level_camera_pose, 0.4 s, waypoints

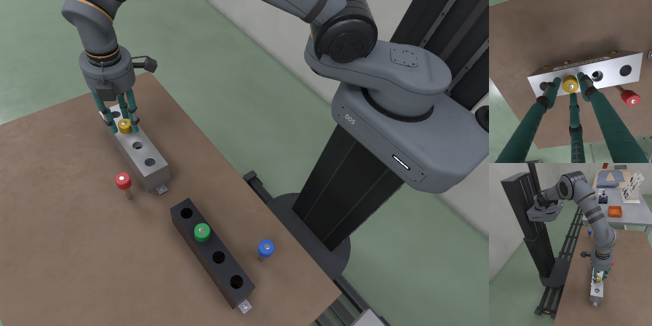R -233 620 530, 0 100 0, 93 0 -36, 42. Base. Camera 726, 10 82 57, 99 -12 0
R442655383500600500593500464042 B500500500

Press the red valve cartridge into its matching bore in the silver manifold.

R443641373500600500593500464053
